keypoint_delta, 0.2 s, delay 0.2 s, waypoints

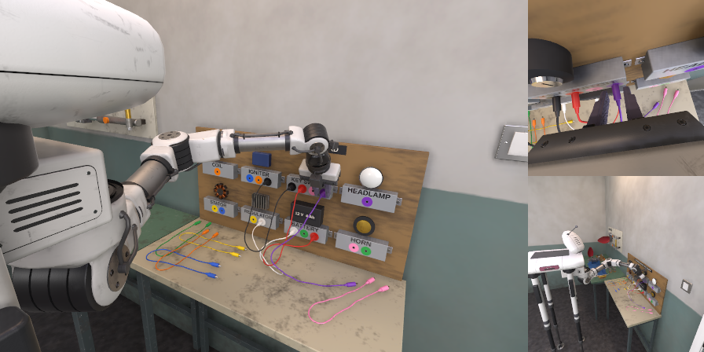R 194 297 798, 26 83 49, 88 0 -47, 26. Base. Camera 563, 1 30 95, 100 -3 0

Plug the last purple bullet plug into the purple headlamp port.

R490480477500499502500499502 B500500500
